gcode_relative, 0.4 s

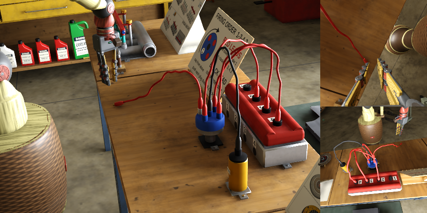R 422 299 152, -2 -1 -100, -92 -40 2, 26. Camera 213 -1482 951, 19 86 -47, 97 -25 -6

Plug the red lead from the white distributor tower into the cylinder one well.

G91 G1 X9.7 Y41.6 Z-44.3 A-5.8 B-3.2 C21.4 S26.5
